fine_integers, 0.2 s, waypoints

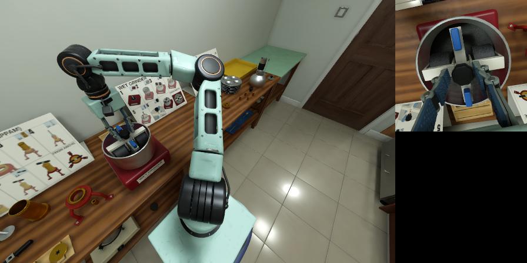R 449 24 253, -1 0 -100, -8 100 0, 47. Base. Camera -26 78 672, 45 -48 -75, -73 -68 0
44863,2368,25327,1257,-31257,9,4687,0,0,0

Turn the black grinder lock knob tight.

44863,2369,25327,2211,-31204,15,2698,6,-1,0
